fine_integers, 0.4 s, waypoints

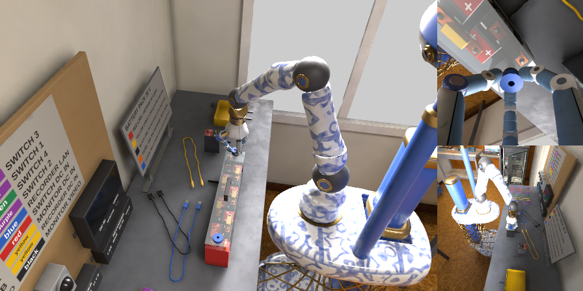R 382 -213 154, -1 -1 -100, 35 -94 0, 25, tips 0 -19 145, 19 10 146, -17 10 146. Base. Camera 304 771 1075, 11 -73 -67, -99 -16 2
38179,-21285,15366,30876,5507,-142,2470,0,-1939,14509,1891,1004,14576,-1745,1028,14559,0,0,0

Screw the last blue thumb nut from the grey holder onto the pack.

38211,-21249,15241,30043,-8900,-126,1010,0,-861,14051,191,404,13776,-342,351,13864,-1,-2,-1
